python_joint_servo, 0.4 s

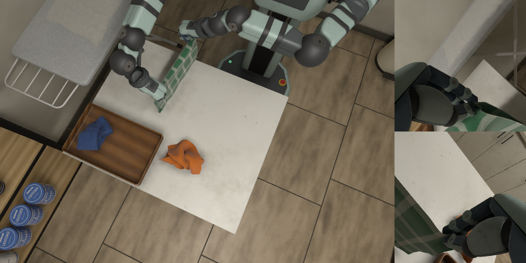R joints 120 25 21 57 7 -70 -105, 590 -271 203, -1 -14 -99, 0 99 -14, 0, tips 13 32 105, 22 40 105, 6 42 106, -8 36 47. L joints 94 -12 96 84 51 1 -83, 345 -270 206, 0 -14 -99, 1 99 -14, 0, tips 11 -33 105, 22 -39 104, 4 -42 106, -8 -36 47. Torso joints 761. Base. Camera 867 10 1065, -24 -12 -96, -41 91 -1
right.servo_j([2.092, 0.440, 0.366, 0.997, 0.114, -1.218, -1.838])
right.gripper.move(0.000)
right.move_thumb(0.013, 0.032, 0.105)
right.move_index(0.022, 0.040, 0.105)
right.move_middle(0.006, 0.042, 0.106)
right.move_ring(-0.008, 0.036, 0.047)
left.servo_j([1.649, -0.203, 1.673, 1.473, 0.883, 0.022, -1.455])
left.gripper.move(0.000)
left.move_thumb(0.011, -0.033, 0.105)
left.move_index(0.022, -0.039, 0.104)
left.move_middle(0.004, -0.042, 0.106)
left.move_ring(-0.008, -0.036, 0.047)
torso.move(0.761)
base.move(0.000, 0.000, 0.000)

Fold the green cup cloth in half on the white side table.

right.servo_j([2.091, 0.366, 0.361, 1.068, 0.136, -1.113, -1.803])
right.move_thumb(0.015, 0.057, 0.094)
right.move_index(0.017, 0.030, 0.100)
right.move_middle(0.004, 0.031, 0.100)
left.servo_j([1.562, -0.055, 1.645, 1.653, 0.797, 0.099, -1.487])
left.move_thumb(0.015, -0.056, 0.094)
left.move_index(0.017, -0.031, 0.100)
left.move_middle(0.004, -0.030, 0.099)
